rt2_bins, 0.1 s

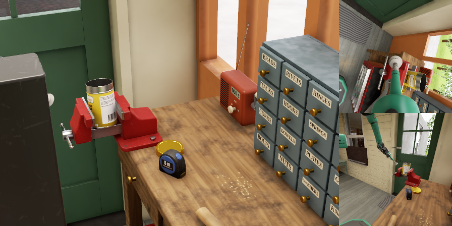R 603 -193 997, 38 -58 -72, 35 -63 69, 40. Camera -845 -48 1706, 83 -30 -47, -35 -94 -2

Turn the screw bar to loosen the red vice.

0 135 117 116 121 132 124 0
